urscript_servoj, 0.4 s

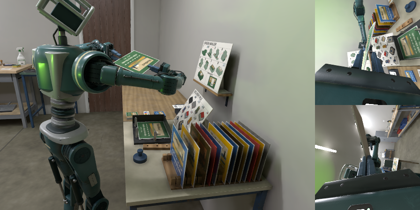R joints 77 47 -85 72 9 84 -23, 488 -140 452, -29 92 26, 16 32 -93, 2. L joints 92 60 -77 122 -46 35 -138, 395 40 497, 12 -95 -29, 17 31 -94, 24. Torso joints 507. Base. Camera -432 -953 651, 73 59 -34, 64 -77 4
servoj([1.3484, 0.8160, -1.4809, 1.2618, 0.1596, 1.4702, -0.4020]) # right
rq_move(250) # right
servoj([1.6128, 1.0559, -1.3494, 2.1354, -0.8049, 0.6098, -2.4001]) # left
rq_move(200) # left
set_torso([0.507])
set_base([0.000, 0.000, 0.0000])

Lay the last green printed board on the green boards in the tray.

servoj([1.3467, 0.8150, -1.4799, 1.2599, 0.1614, 1.4721, -0.4034]) # right
rq_move(255) # right
servoj([1.6192, 0.9996, -1.3838, 2.1300, -0.8673, 0.5595, -2.3535]) # left
